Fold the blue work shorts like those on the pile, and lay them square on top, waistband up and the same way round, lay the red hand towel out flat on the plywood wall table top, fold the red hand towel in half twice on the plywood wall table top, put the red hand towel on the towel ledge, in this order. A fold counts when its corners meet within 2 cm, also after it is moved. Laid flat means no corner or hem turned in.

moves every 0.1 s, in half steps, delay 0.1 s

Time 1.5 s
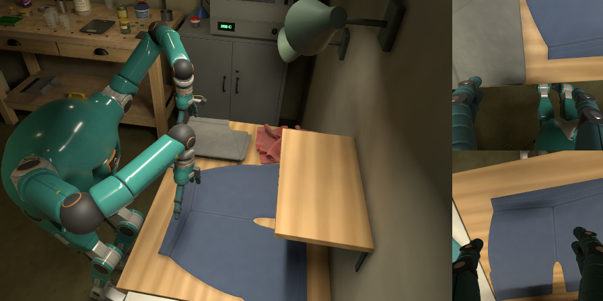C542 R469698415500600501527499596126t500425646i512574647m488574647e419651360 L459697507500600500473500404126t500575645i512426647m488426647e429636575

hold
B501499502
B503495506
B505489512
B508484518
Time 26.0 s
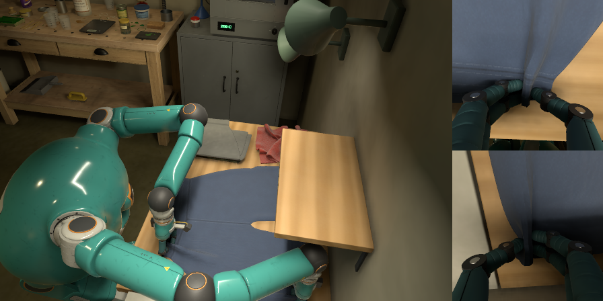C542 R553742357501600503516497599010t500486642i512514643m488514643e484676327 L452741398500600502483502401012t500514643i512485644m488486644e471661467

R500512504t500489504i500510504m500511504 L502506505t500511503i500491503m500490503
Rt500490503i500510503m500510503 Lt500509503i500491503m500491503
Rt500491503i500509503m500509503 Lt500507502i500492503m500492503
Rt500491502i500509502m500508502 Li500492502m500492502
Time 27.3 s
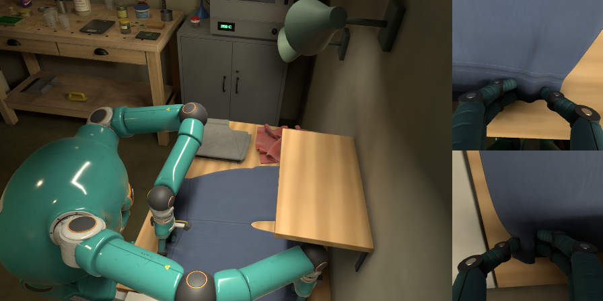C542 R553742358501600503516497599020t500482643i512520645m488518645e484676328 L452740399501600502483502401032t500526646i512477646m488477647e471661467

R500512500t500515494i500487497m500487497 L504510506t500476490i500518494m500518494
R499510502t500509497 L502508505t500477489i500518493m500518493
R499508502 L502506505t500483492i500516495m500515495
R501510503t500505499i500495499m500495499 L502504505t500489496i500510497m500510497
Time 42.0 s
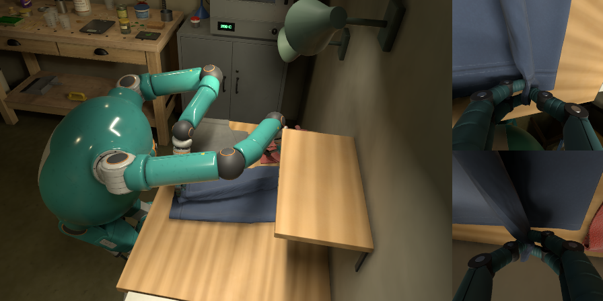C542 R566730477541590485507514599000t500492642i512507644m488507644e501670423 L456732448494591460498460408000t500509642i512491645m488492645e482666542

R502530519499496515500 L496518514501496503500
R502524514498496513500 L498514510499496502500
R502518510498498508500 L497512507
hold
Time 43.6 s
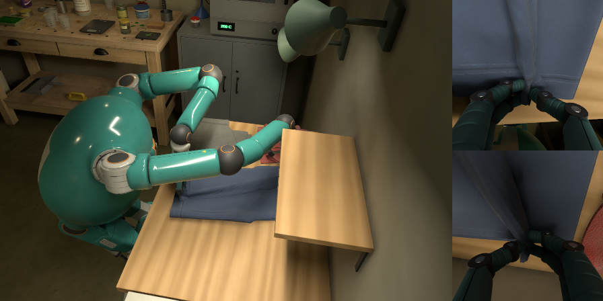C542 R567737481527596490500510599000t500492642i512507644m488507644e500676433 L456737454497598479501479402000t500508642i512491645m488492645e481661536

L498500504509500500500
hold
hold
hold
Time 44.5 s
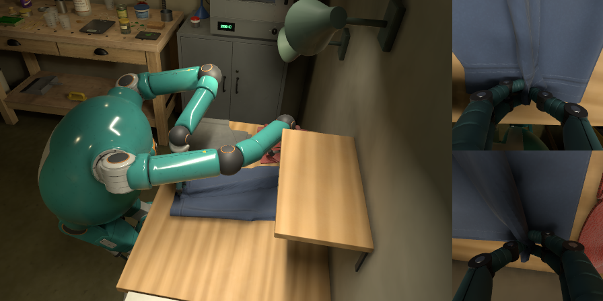C542 R567737483527596492500509600002t500490643i512509645m488509645e500677434 L456737456498599486501486401004t500510643i512489646m488490646e481660533

Rt500494502i500506502 Lt500506502i500497501m500495501
R500500500t500497501i500503501 Lt500505501i500497500m500498500
R499500502t500498500i500503500m500502500 Lt500503500i500497500m500498500
R500500504t500500499i500501500m500501500 L500500504t500500499i500499500m500499500
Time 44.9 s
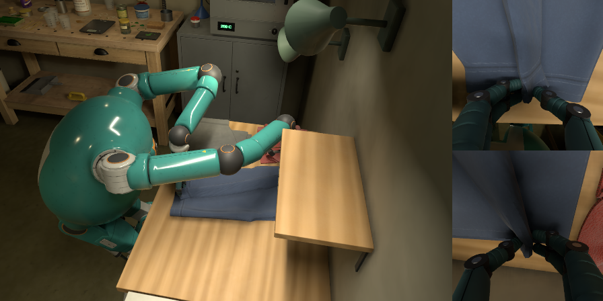C542 R567737483527596492500508600014t500483646i512515647m488515647e500677434 L456737456498599486501486401015t500517646i512485647m488485647e481660534

R500500504t500497500i500504500m500504500 L501500507t500503500i500497500m500496500
R499500506t500499500i500501500m500501500 L501500507t500501500i500499500m500498500
R499500506t500495500i500505500m500505500 L499500506t500505500i500495500m500495500
R501500507t500498500i500501500m500501500 L499500506t500501500i500499500m500499500
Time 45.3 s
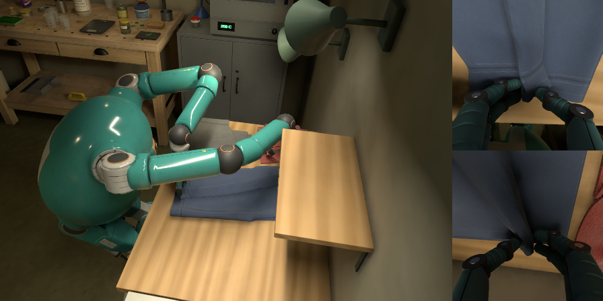C542 R567737484527596492500508600019t500482645i512518647m488517647e500677435 L456737457498599486501486401020t500519646i512482647m488482647e481660535

Rt500494500i500506500m500506500 L499500506t500506500i500494500m500494500
R499500506t500498500i500501500m500501500 L499500506t500501500i500499500m500499500
R499498506t500494500i500507500m500507500 L500500504t500506500i500494500m500493500
R499498506t500498500i500501500m500502500 L500498504t500502500i500499500m500499500
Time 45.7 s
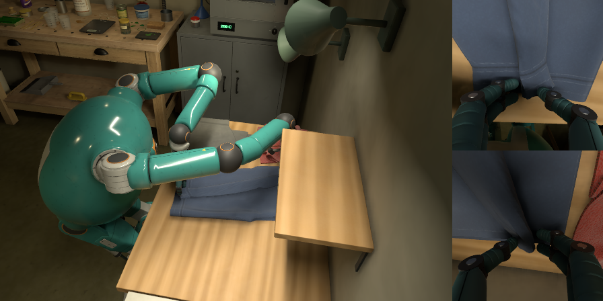C542 R567737485527596492501508600027t500477645i512522647m488521647e500677437 L456737458498599486501486401028t500523646i512478647m488479647e481660536

R501500507t500493500i500507500m500507500 L501498507t500507500i500493500m500493500
R501500507t500495500 L501500507
R500500504 L500500504
L499500502
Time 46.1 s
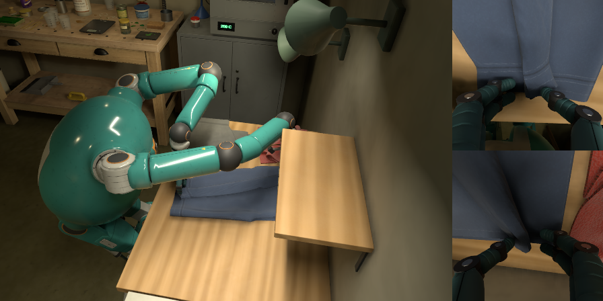C542 R567737487527596492501508600038t500471646i512527647m488527647e499677438 L456737460498599486501486401038t500529646i512473647m488473647e481659537

hold
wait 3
R500500500504500502500 L500500500503500499500
R500502500506500501500 L500500500504500500500
R500502500508498502500 L499502502504500500500
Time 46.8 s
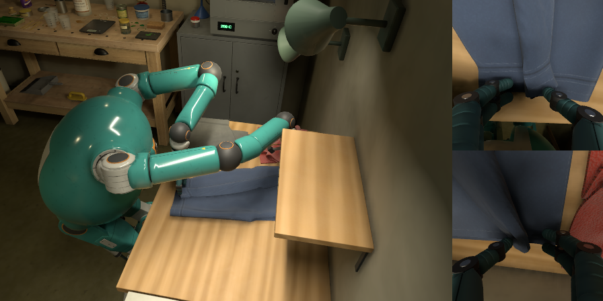C542 R567737487527596493500507600042t500470646i512529647m488529647e499677437 L456737460498599487501487401042t500530646i512471647m488471647e481659537

R501502503509498500500 L500502504507500499500
R500502504511498501500 L500502504507500499500
R500502504513498502500 L500502504507500499500
R500500504513498502500 L501502507507500499500
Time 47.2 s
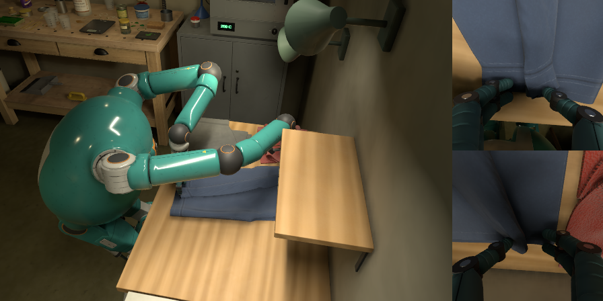C542 R567738488526596500499501600042t500470646i512529647m488529647e500678434 L456737461498600491501491400042t500530646i512471647m488471647e481658535

R499500506511498501500 L500500509507500499500
R499500506511500501500 L499500511507500499500
R501500507513500500500 L499500511507500499500
R502500510513498500500e503498484 L501500512507500499500
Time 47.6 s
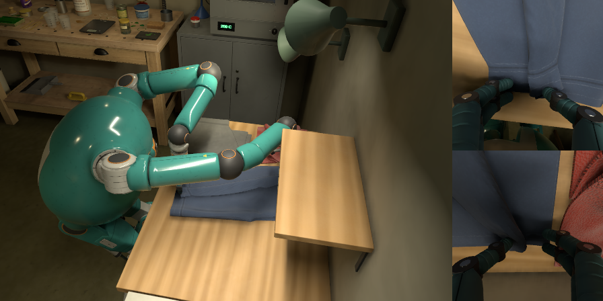C542 R567738489525596508498492600042t500470646i512529647m488529647e501679430 L456737463499600497501497400042t500530646i512471647m488471647e480657534

R499500511512498499500 L502500514507500499500
R500496513512498499500 L500498518507500499500e496486503
R500496513511498501500 L500498520505500498500
R500498513511498501500 L500500520505500498500
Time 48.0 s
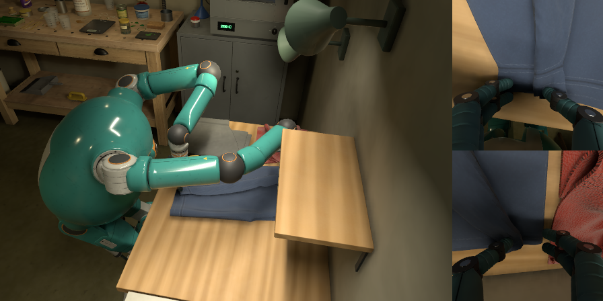C542 R567737492526595518497482598042t500470646i512529647m488529647e501679427 L456737466500600502501502400042t500530646i512471647m488471647e480656533

R500498513511498501500 L501500521507500499500
R501498512509498500500 L500498518
R502498510507500499500 L500498513504500500500
L499500506
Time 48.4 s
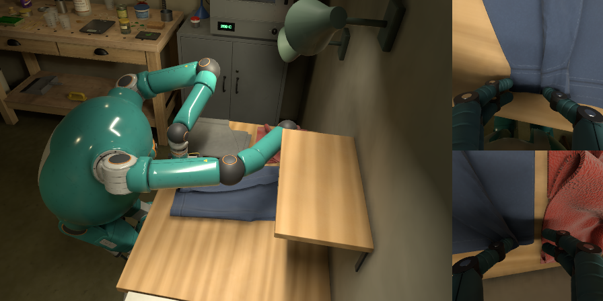C542 R567737495525593525496475597042t500470646i512529647m488529647e501680426 L456737471501600506501506400042t500530646i512471647m488471647e479654535

hold
L500500500
hold
hold
R498492499497496501500 L500494500500498500500
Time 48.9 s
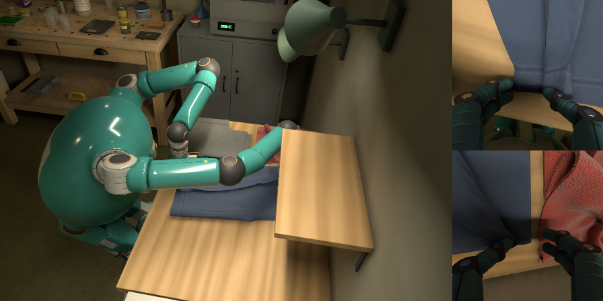C542 R567737496525593527496473596042t500470646i512529647m488529647e501680426 L456736472501600507501507400042t500530646i512471647m488471647e479654535

R496482498497492501500 L501486498500494500500
R494476495495488502500 L503478495501490498500
R493476488492486503500 L502478490503488499500
R487484481495490502500 L503484488503490499500
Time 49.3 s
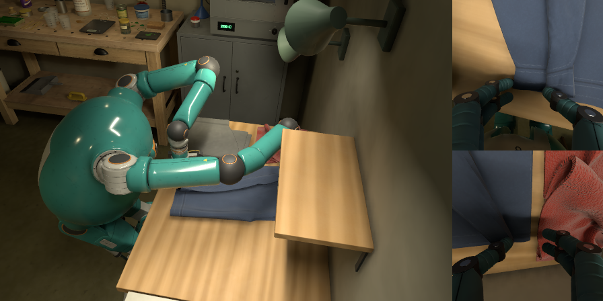C542 R567733495523594526491476597042t500470646i512529647m488529647e501679426 L457734471501600507505507400042t500530646i512471647m488471647e479652535

R484496473 L507492486501492498500
R480502462 L513498477
R478502454 L518500471
R478500452 L522500468
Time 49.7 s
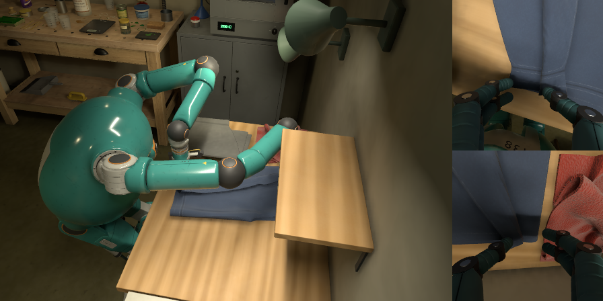C542 R563732489522595524487478597042t500470646i512529647m488529647e501677418 L458731468502600509512508401042t500530646i512471647m488471647e478651532

R480500453 L521502470
R485506462 L517508477
R491510472e493496468 L513514486
R495518482 L510518494
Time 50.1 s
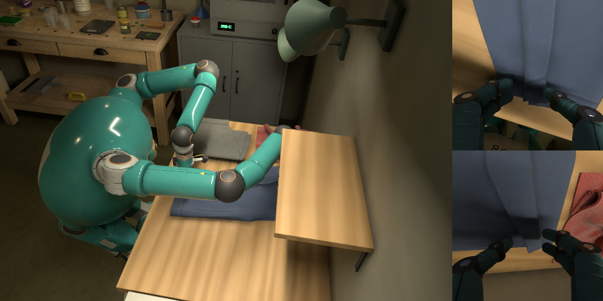C542 R559732478522594525487478597042t500470646i512529647m488529647e500677405 L463733461502600509511509401042t500530646i512471647m488471647e479654526

R498522490 L506518496
R499518497 L503512499
hold
R500500500
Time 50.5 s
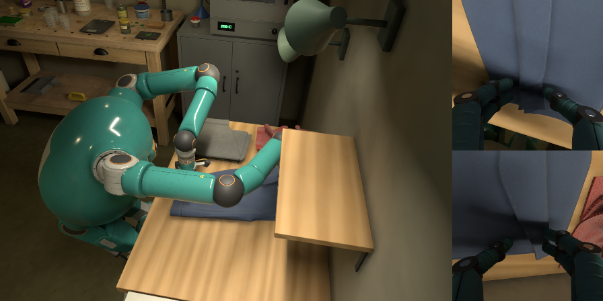C542 R558736476521595524487478597042t500470646i512529647m488529647e500678403 L464736460502600509511508401042t500530646i512471647m488471647e479656526

L500500500
R500502500
R500504500 L500504500
R500506500 L500508500
R500506500
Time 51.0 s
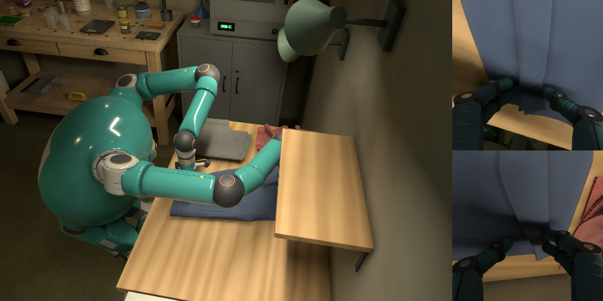C542 R558737476521595524487478597042t500470646i512529647m488529647e500679403 L464736460502600509511508401042t500530646i512471647m488471647e479656526

hold
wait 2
R500502500 L500502500
R500504500 L500504500
L500504500
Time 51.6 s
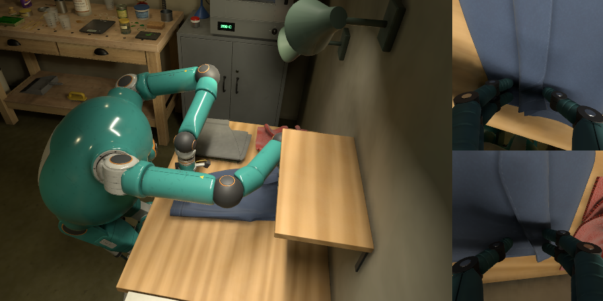C542 R558737476521595524487478597042t500470646i512529647m488529647e500679403 L464737460502600508511508401042t500530646i512471647m488471647e479656526

hold
hold
R500502500
R500504500
R500504500
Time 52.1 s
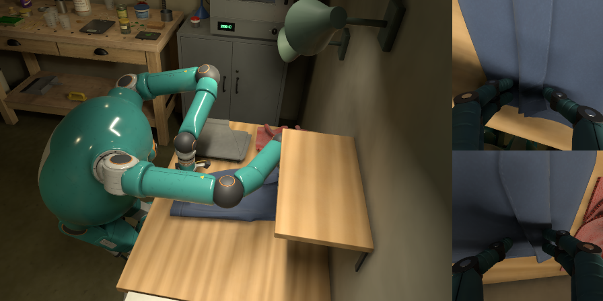C542 R558738476521595524487478597042t500470646i512529647m488529647e500679403 L464737460502600508511508401042t500530646i512471647m488471647e479657526

hold
hold
R500504500
hold
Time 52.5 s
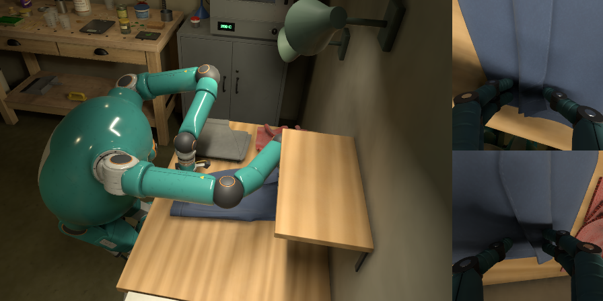C542 R558738476521595524487478597042t500470646i512529647m488529647e500679403 L464737460502600508511508401042t500530646i512471647m488471647e479657526

R500504500
hold
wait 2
R499498506 L500500504
R499498511 L499500511
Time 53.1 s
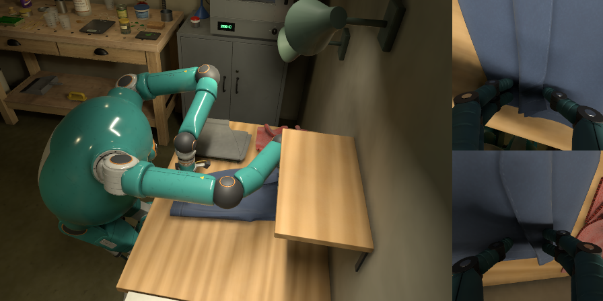C542 R558739476521595524487478597042t500470645i512529647m488529647e500680404 L464737460502600508511508401042t500530646i512471647m488471647e479657526

R500498518 L498502514
R500496522 L498502519
R499496521503498499500 L499500521
R499498521505498498500 L499500521
